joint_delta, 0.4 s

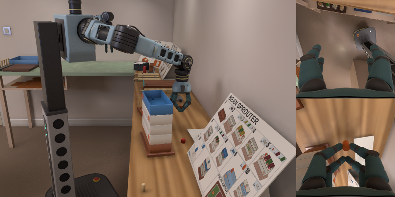R joints 58 89 -79 98 86 -69 39, 388 -496 124, 1 -1 -100, 86 -51 1, 12, tips 19 -13 131, 19 16 131, -19 5 130, -19 -6 130. L joints 34 80 -19 133 94 -107 118, 342 308 302, 0 0 -100, -34 -94 0, 112, tips 19 66 131, 19 -66 131, -19 -66 131, -19 66 131. Torso joints 826. Base. Camera -284 -1367 543, 47 82 -32, 87 -49 1

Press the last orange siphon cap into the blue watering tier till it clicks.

R564571593566554343450488t500507497i500487495m500491496r500509496 L499502501501501502500500i500500500m500500500 B500500500
